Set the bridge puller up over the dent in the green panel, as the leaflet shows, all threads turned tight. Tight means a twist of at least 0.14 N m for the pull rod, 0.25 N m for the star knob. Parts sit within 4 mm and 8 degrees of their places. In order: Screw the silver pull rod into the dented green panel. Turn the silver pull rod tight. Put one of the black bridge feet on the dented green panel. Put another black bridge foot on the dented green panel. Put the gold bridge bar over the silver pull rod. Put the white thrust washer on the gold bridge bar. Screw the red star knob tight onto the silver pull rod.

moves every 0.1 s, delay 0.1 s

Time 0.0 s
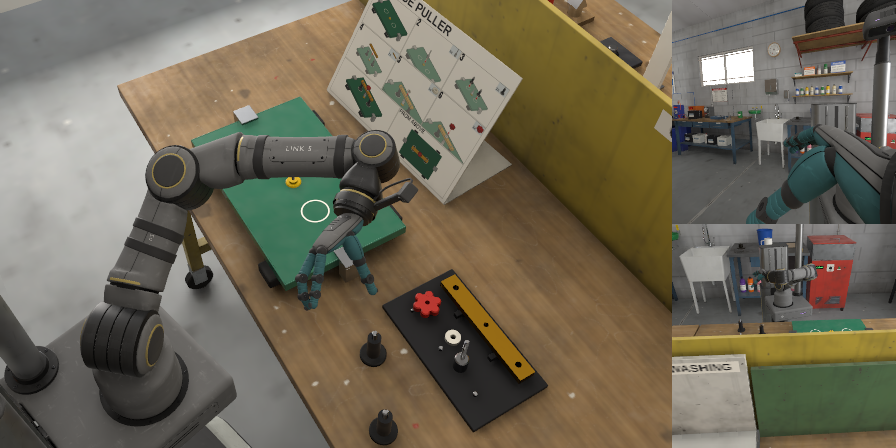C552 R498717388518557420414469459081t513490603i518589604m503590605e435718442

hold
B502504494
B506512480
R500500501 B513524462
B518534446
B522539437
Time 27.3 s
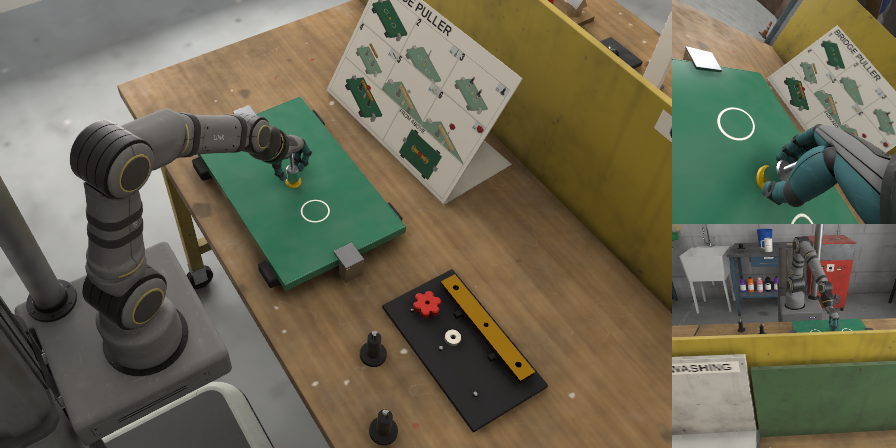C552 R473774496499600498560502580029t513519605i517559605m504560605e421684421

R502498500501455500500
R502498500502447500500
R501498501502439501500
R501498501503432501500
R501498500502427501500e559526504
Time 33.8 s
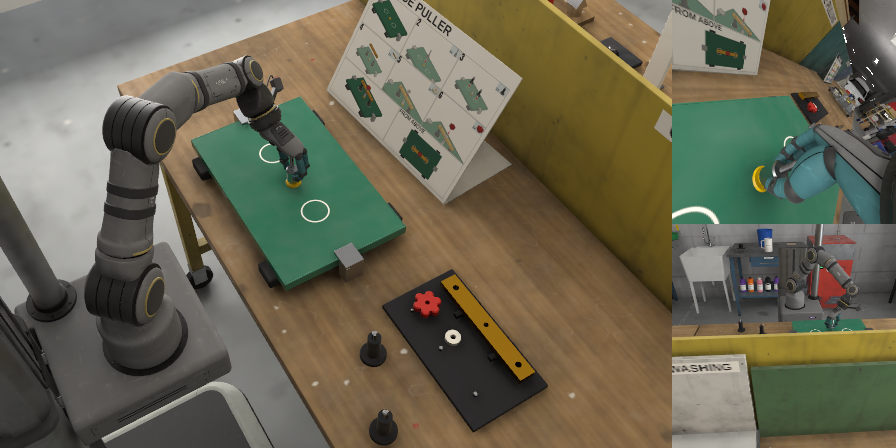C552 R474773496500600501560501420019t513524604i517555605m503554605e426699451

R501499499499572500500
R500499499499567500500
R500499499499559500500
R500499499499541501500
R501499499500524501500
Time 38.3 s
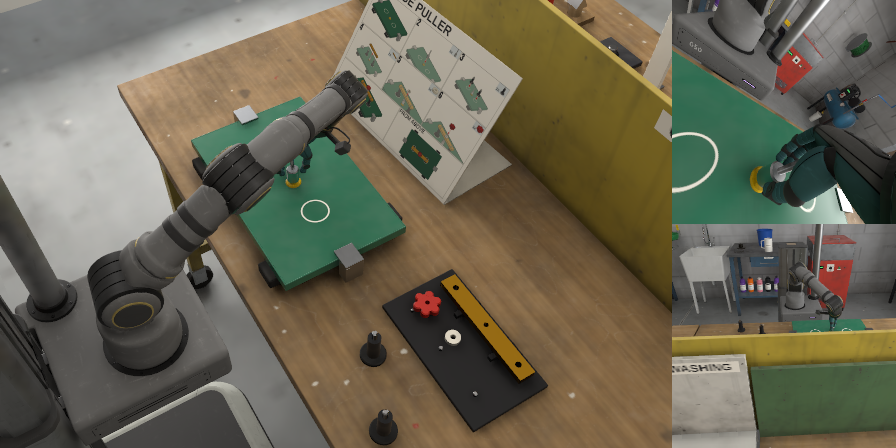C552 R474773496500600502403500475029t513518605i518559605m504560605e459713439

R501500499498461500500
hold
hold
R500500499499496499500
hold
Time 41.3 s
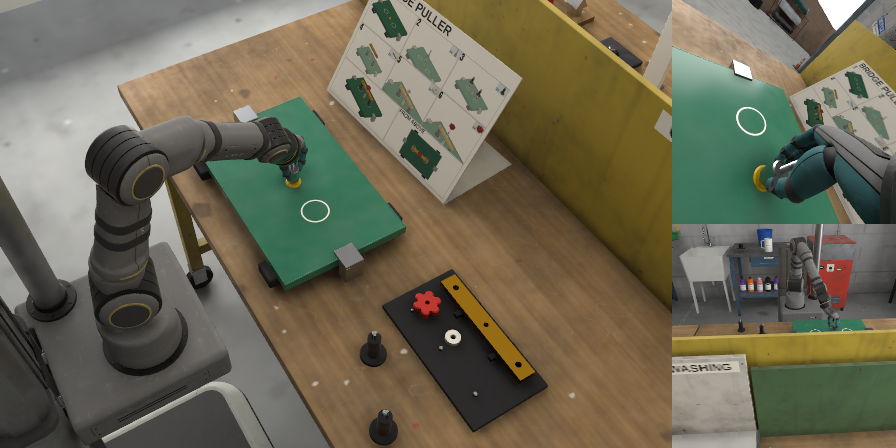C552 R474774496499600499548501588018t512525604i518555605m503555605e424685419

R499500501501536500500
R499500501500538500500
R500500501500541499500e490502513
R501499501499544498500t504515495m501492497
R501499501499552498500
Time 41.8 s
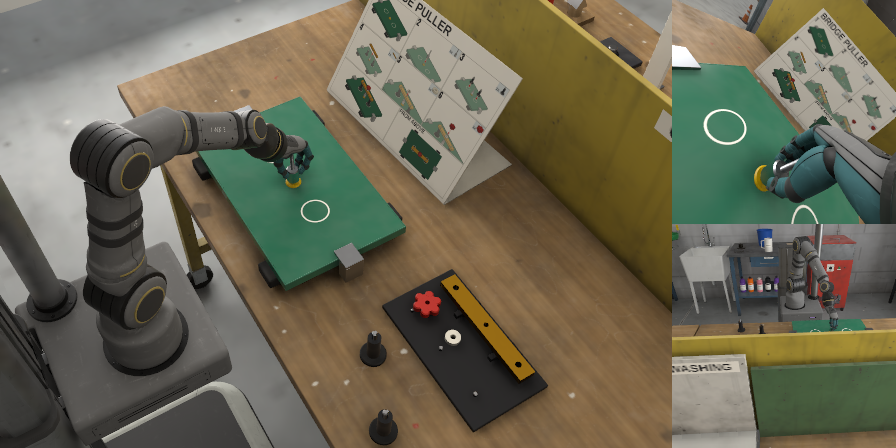C552 R474774496498600500584502554018t511525604i518556605m503555606e419685423

R502499501499562498500
R502499501499571498500
R502499501499576498500
R501499501499579498500
R501499500498579498500
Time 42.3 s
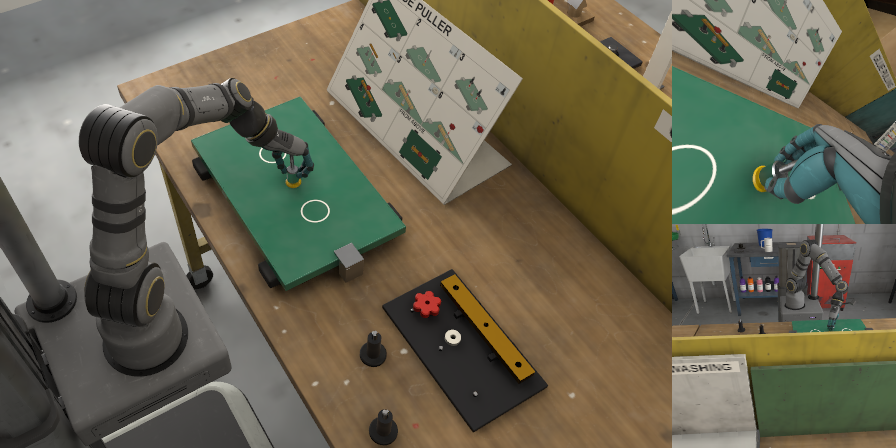C552 R474774496499600501595502470018t512524604i518554605m504554605e420690438

R500499500498580499500
R500499500498579500500
R500499500499579500500
R500500500499579500500
R500500500499573500500
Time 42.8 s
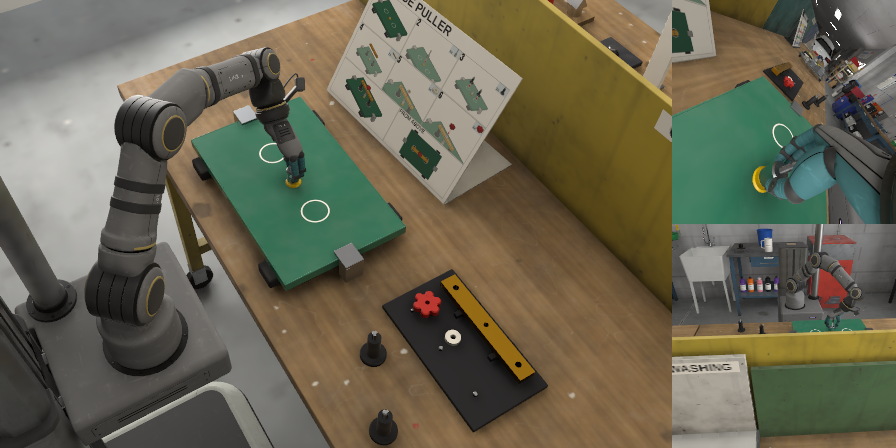C552 R474774496500600501524501403018t512524604i518554605m504554605e427704456

R500499500499563501500
R500499500499546501500
hold
R500499500499513501500
hold
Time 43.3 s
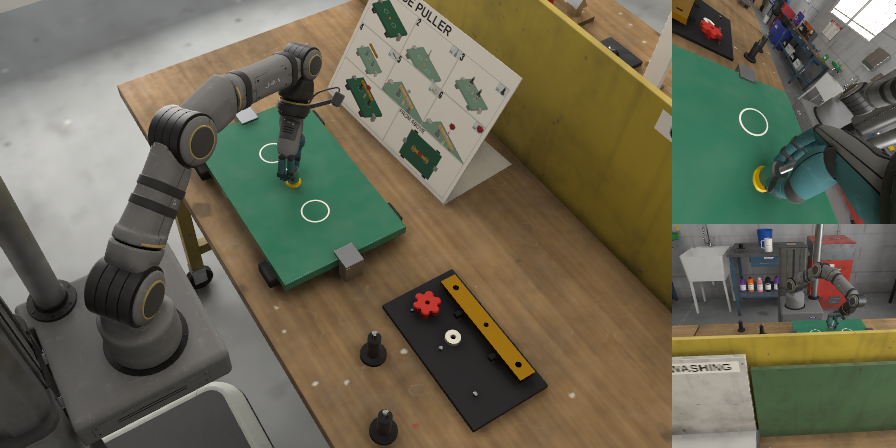C552 R474774496501600500465500406018t513524604i518555605m504554605e435713460

hold
hold
R500499500500497500500t502515496i499491497m500495498
R500499500500491500500t501507498i500496499m500498499
R500499500500478500500t500499500i501500500m500501500
R500500500500464500500i500501500
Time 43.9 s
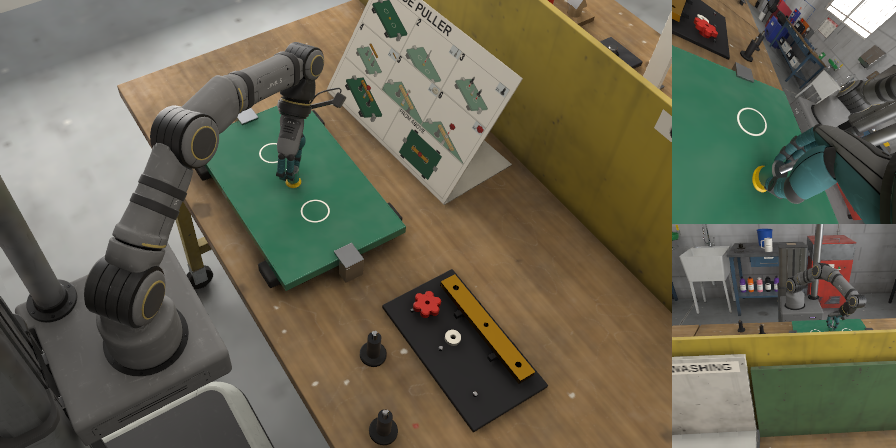C552 R474774496500600500468500405019t513524604i518556605m503555605e434712460

R501500500500448500500t499498500i500501500m500502500
R501499500500436500500t499498500i499502500m500502500
R501499500500429500500t500496500i500503500m500503500
R500498500500425500500t500497500m500503500
R499499500499424500500i500501500
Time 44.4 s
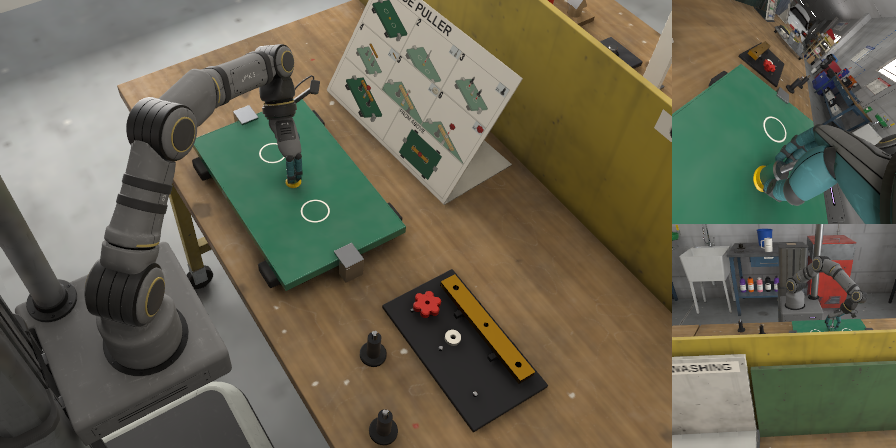C552 R475774496500600501536501407026t513520604i518559606m503558605e425701453

R499499500499423500500
R498499500500423499500
R498499500500423500500
R498499499500423500500
R498500499500425500500
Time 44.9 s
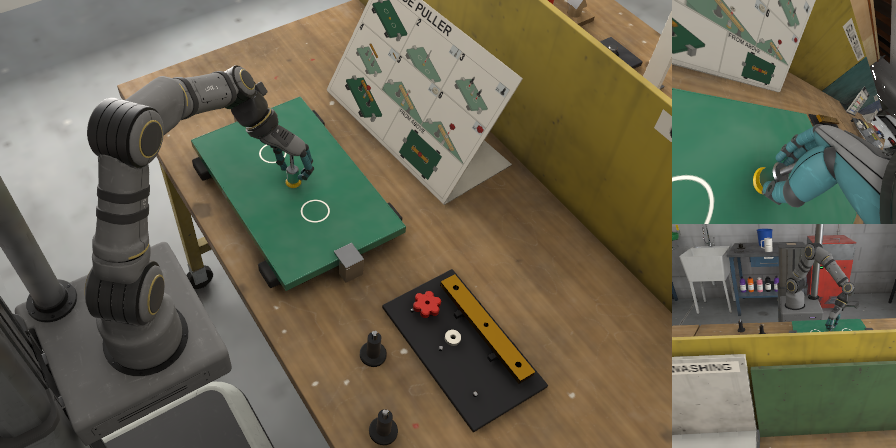C552 R474773497500600500598500479028t513519604i518560606m503560605e419688435

R498500499501433500500
R498500499501441500500
R499499499501448500500
R501499499501454500500
R502498499501459499500
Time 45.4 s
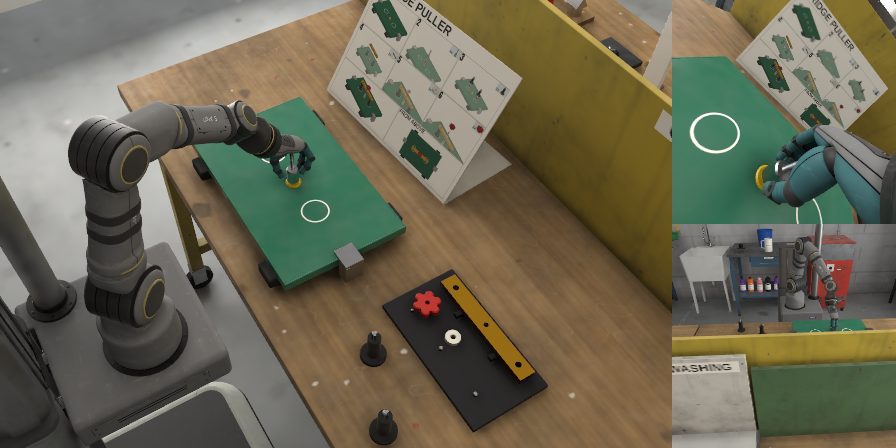C552 R473774496499600499582502558029t513519604i518560606m503560606e419685423

R503498499501463499500
R503498499501465499500e515500492
R502499499501462499500
R502499500501454500500
R502498500502445500500e537508494
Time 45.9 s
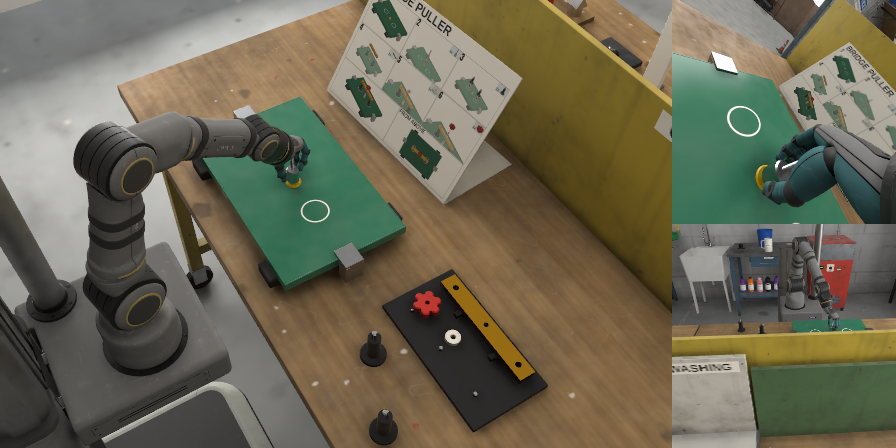C552 R473774496500600498546502589029t513519604i518560606m503560606e424685420

R501498501502436501500
R501497501503430501500
R501497500502426501500
R502498499501424501500
R503500497500423501500
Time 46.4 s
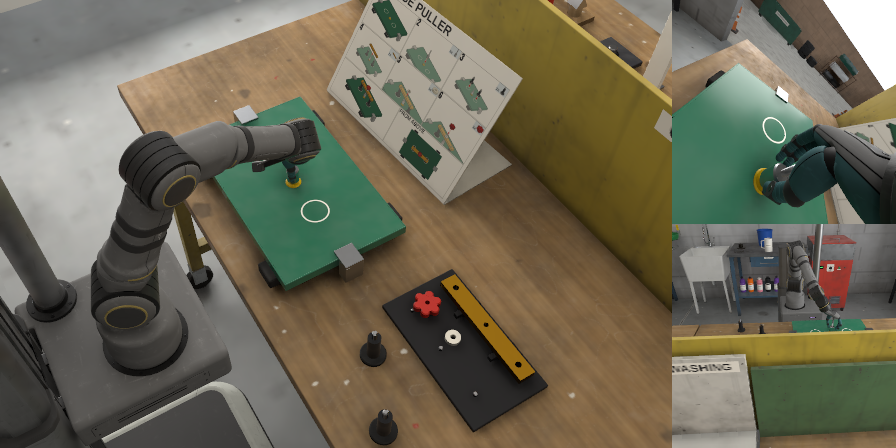C552 R473773496501600500465501594029t513519604i518560606m503560606e442691421

R503501497500423501500
R503502497499423500500t499501500
R503502497499423500500
R502502498499423500500
R502502498498425500500
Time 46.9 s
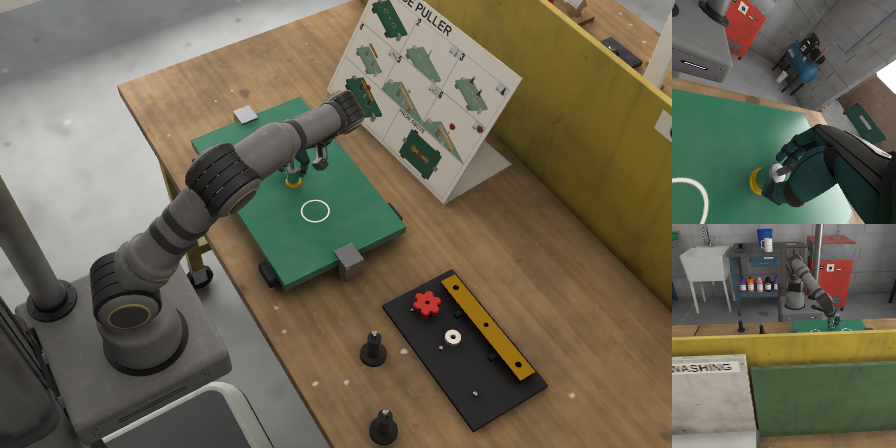C552 R474773496500600502403500523029t513518605i518560606m503560605e458707432

R502502498498433500500
R502501498498443499500
R501501499498461499500
R501500499498477499500
hold
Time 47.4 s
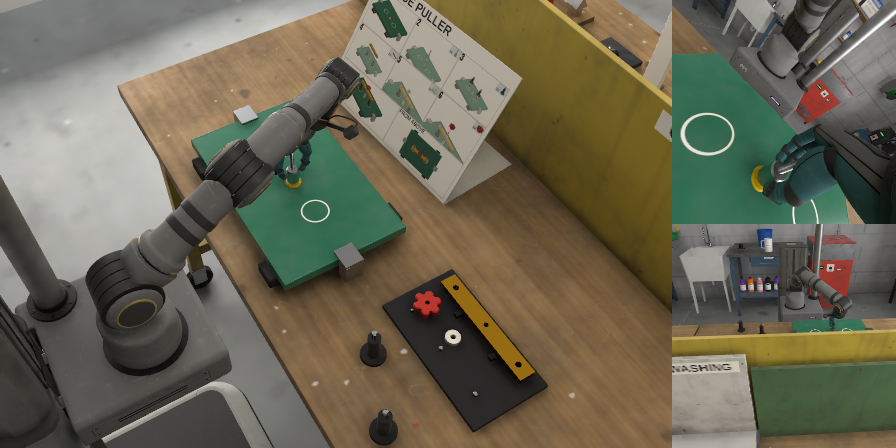C552 R474773496499600501414500449029t512519605i518560606m503560605e458717444

R501500499
hold
R500500499
Rt500503500i500497500m500497500
Rt500505500i500494500m500494500
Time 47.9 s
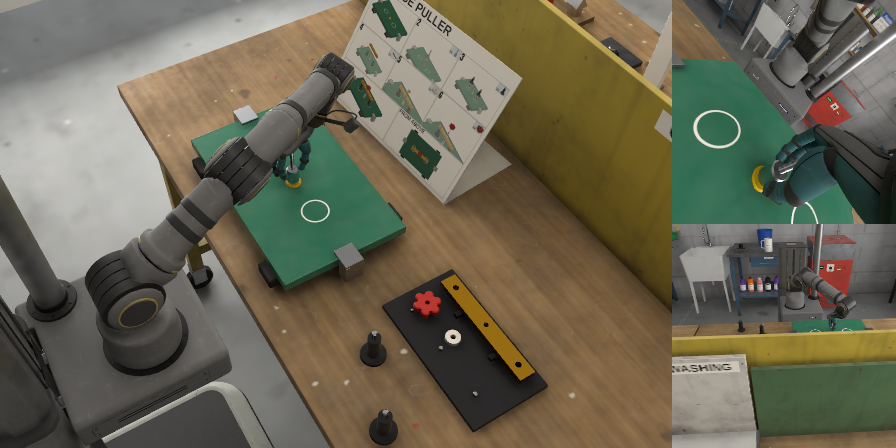C552 R474774496500600500417500444027t512519605i518559606m503559605e457717445

Rt500505500
Rt500502500i500494500m500494500
R500500499500501500500t500499500i500499500m500494500
R500500499500502500500t500503499i500497499m500499499
R501500499500504500500t501511497i500493497m500498498
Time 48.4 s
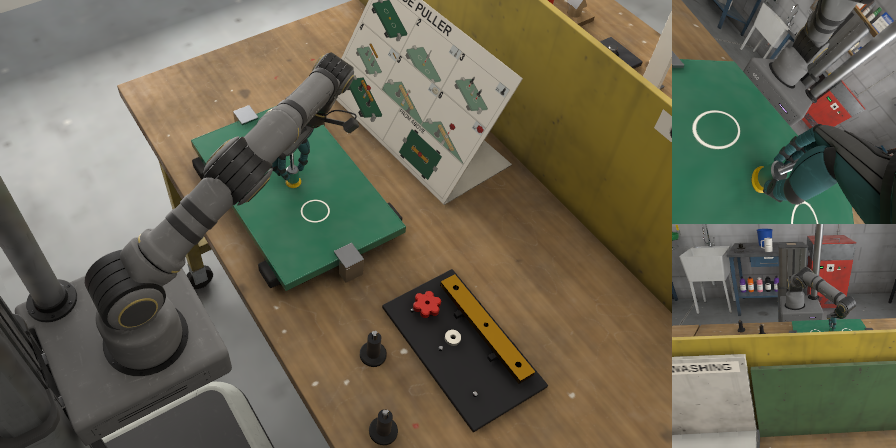C552 R474774496500600500416500445021t512521605i518555606m503553606e457717445

R501500500500510500500t502517496i499490497m500497498
R501499500500518500500t501513497i499492498
R500499499500533500500
R500499499500546500500i500491498
R499499499500560500500i500490497
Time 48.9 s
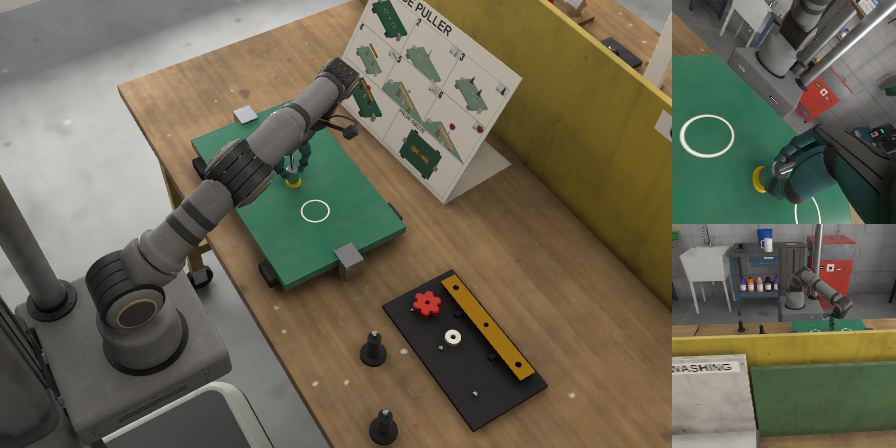C552 R474774496500600500405500469019t512523604i518554606m503554605e459714441

R499499499500569500500t502513496
R499499499501576500500t502514496m501495498
R499499500501579500500t503516495i499490497
R499499500501580500500t503518495
R499499500500580501500
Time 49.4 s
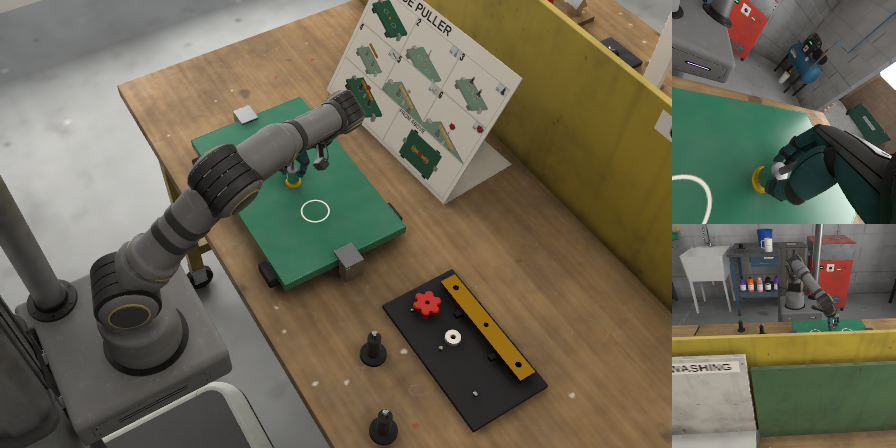C552 R474774496501600500419501558018t511522604i518553605m504553605e453699425

R499499499500580501500
R500500499500580500500t504518495
R500500499501577500500
R500500499500573499500
R500500499500564499500
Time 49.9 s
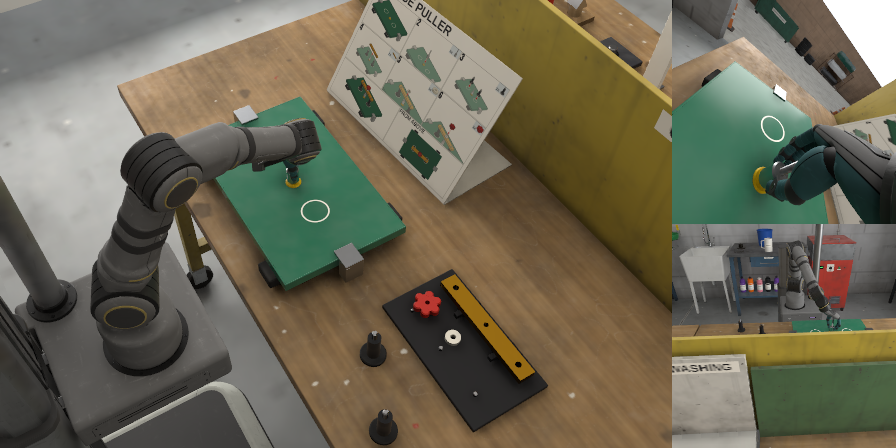C552 R474774496500600499506501600018t511523604i518553605m504553605e432687419

R499500499501553499500
R499499500502544499500t506516495i499489496m500494498
R499499500502538499500e477497507
R498500501501535500500
R498500501500537500500
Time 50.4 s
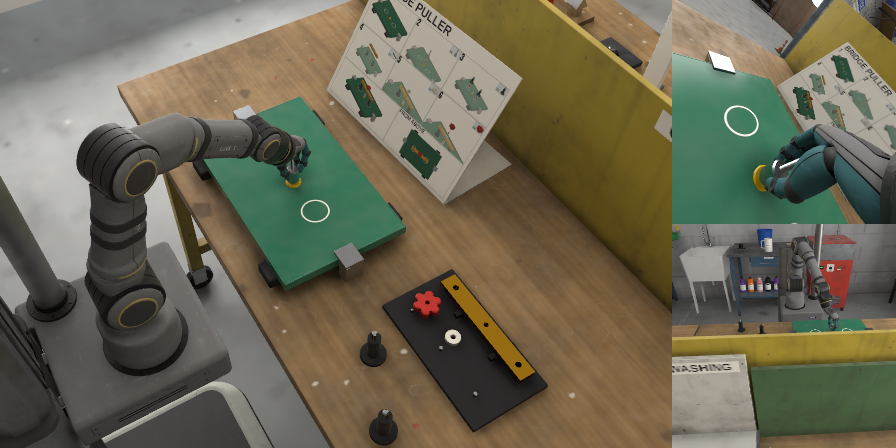C552 R474774496499600500562501579018t513524604i518555605m504554605e421684421

R499500501500541500500
R500499501500543499500
R500499501500549498500t505514496i499486496m500492497e493505522
R501499501499559498500
R500499502499565498500
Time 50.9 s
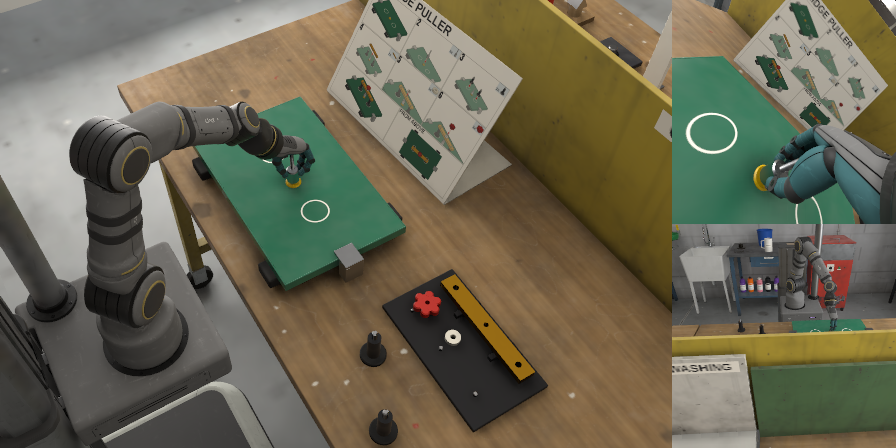C552 R474774496498600501595502532018t513525604i518555606m503554605e418685426

R500499501499563498500
R499499501499551498500
R499499501499533498500t503516495m501495498
hold
hold
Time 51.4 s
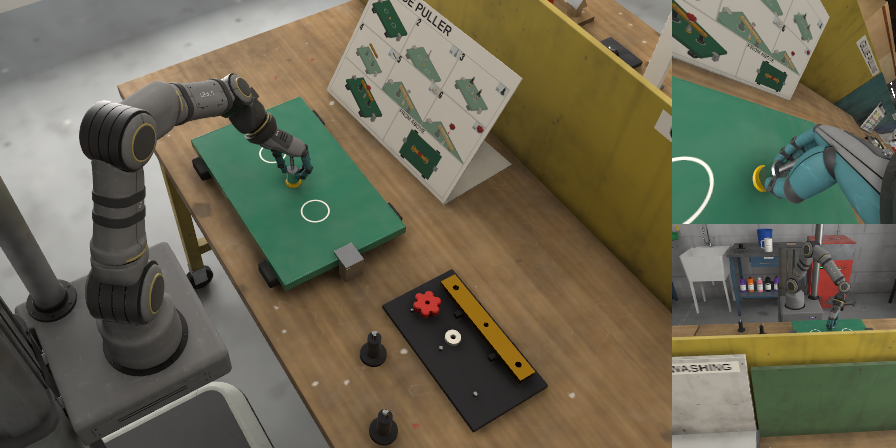C552 R474774496500600501596500472018t513524604i518555606m504554605e418690438

hold
hold
hold
R500499501499501500500t503518494i499485495m500493498
R500499501499506500500t504525489i499481492m500490496
R500499501499518500500t504526489i499480492
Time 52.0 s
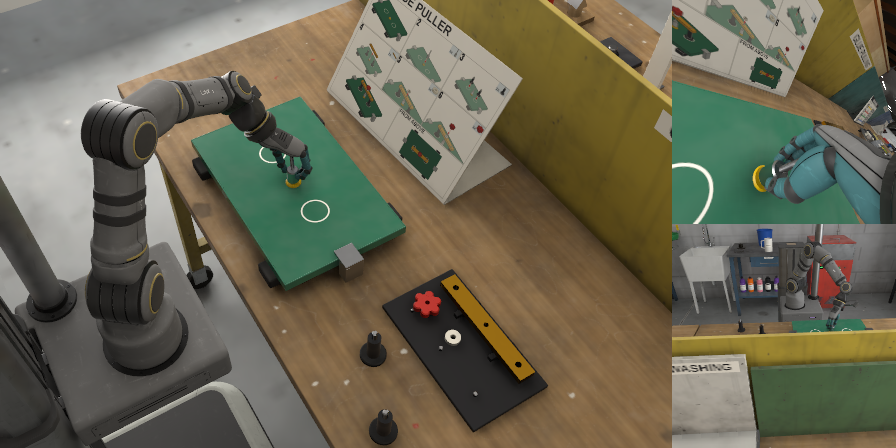C552 R474774496500600500595500468017t513524604i519554606m504554605e418690439

R500499501500532500500t505526489
R500499501500542500500
R501499501500548500500
R501499500500550500500
R501499500499551500500
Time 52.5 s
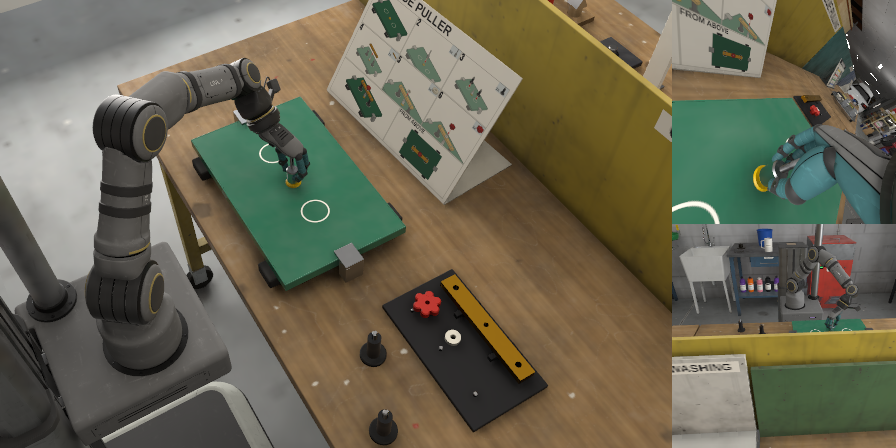C552 R474774496500600501569500427016t508525604i521552605m503554605e421697449

R500499499499551500500t511526489
R500499499499549501500
R500499499500537501500t514526489m500489495
hold
Rt516526489i495482492
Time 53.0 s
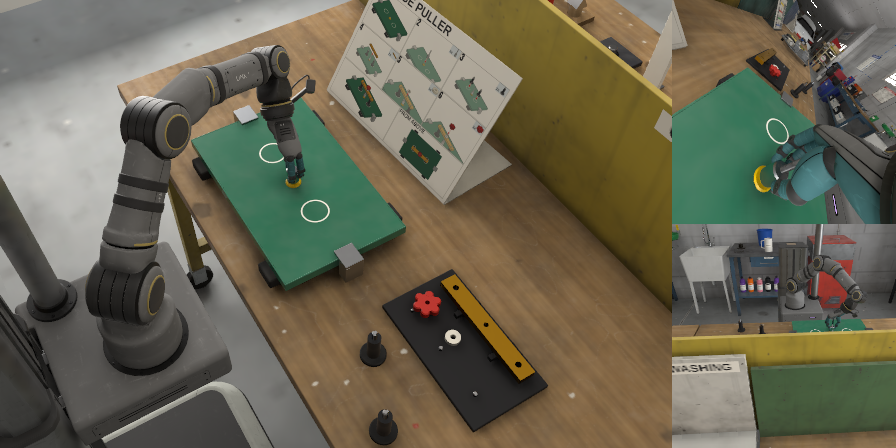C552 R474774496500600500520500402014t506526603i522551605m503554605e426706458

R500499499500504500500
Rt518526489
hold
R500499500500503500500t520527488m501490496
R500499500500514500500
R500499499500525500500
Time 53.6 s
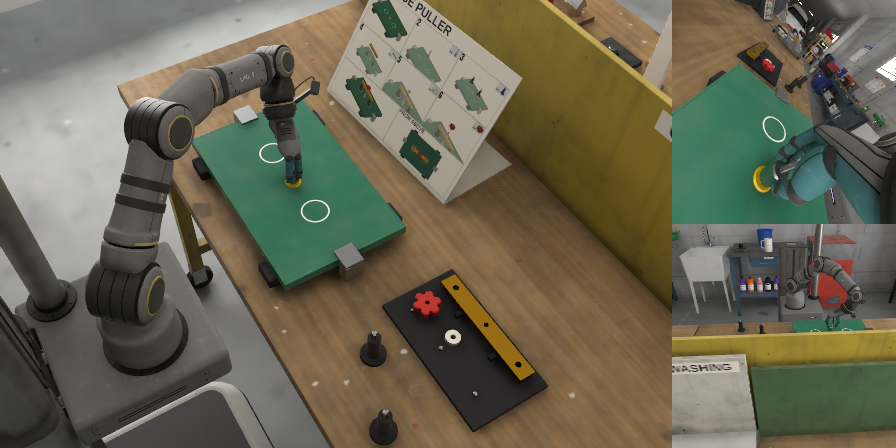C552 R474774496500600500516500401015t506526603i519553605m502553605e427707458

R500499499500525500500
hold
hold
hold
Ri498479491m501493497
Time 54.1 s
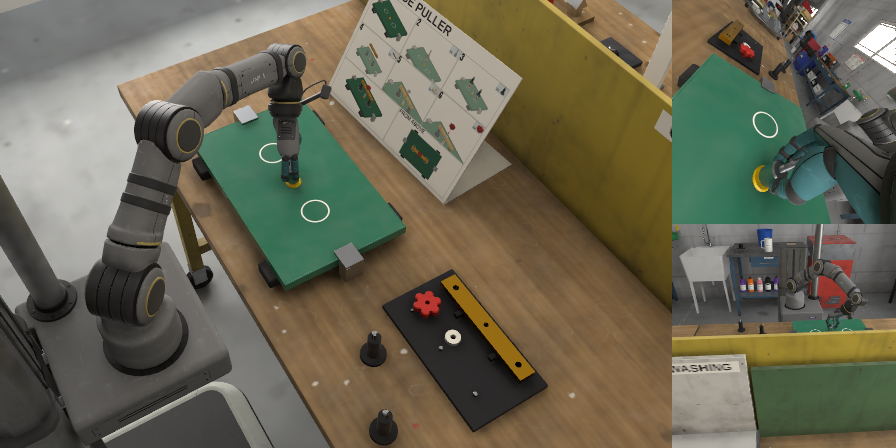C552 R474774496500600499494499400016t509525604i519554605m502552604e430710460

hold
Rt511521492i498484494m501495498
R502499500501498500500t505507498i498494498m500498499
R502499500501492500500t500499500i499501500m499500500
R501499500501479500500i500501500m500501500
R501499500500465500500t501498500i500501500m500501500
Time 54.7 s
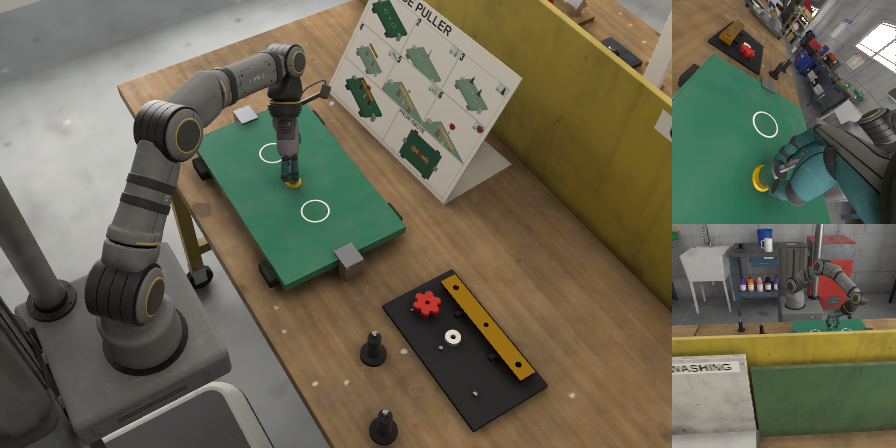C552 R474774496500600500500500400019t508523604i519556606m502553605e429709459

R501499500500451500500t501498500i500502500m500502500
R501499500499442500500t501494500i500505500m500505500
R500499500499437500500t502496500i499504499m501506499
R499500500499435500500t503498501i499502500m501505500
R499500500500434500500i499500500m501502501
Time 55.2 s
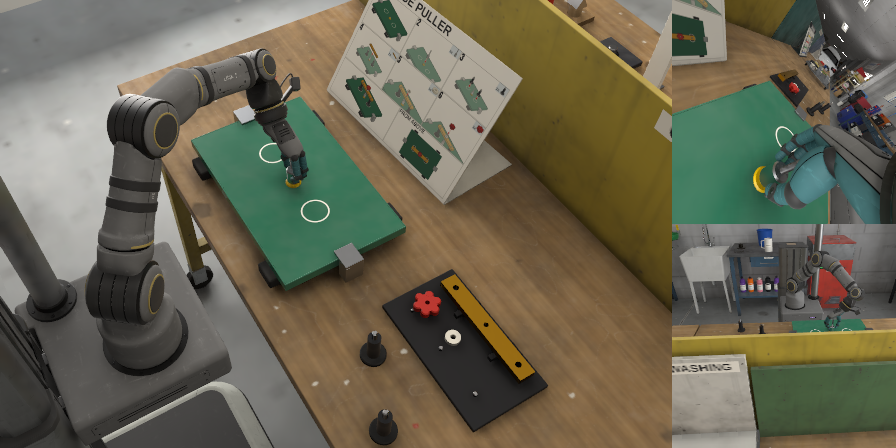C552 R475774496500600500564500423030t511518604i518561605m503560605e421698451

R498500500500433500500i500499500m501500501
R498499500500433500500
R498499500500433500500
R498499499500434500500
R499500499500435500500
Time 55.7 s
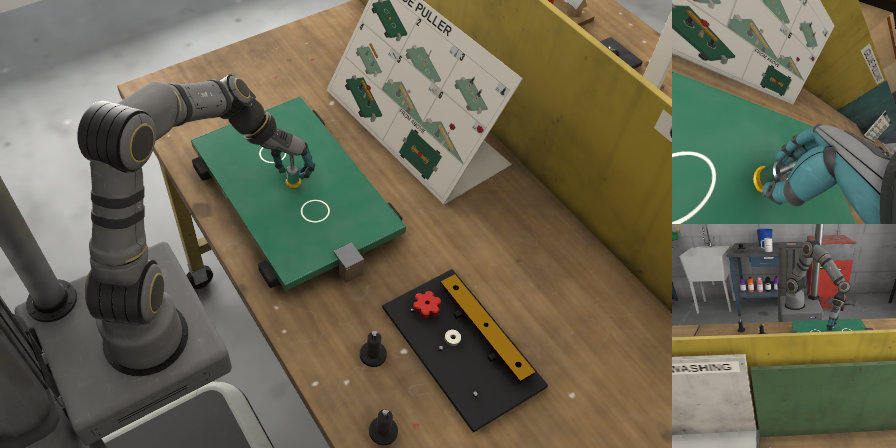C552 R474774497500600500600500499029t512519605i518560605m504560605e418687433

R499500499500441500500
R499499499501449500500
R500499499501465500500
hold
hold
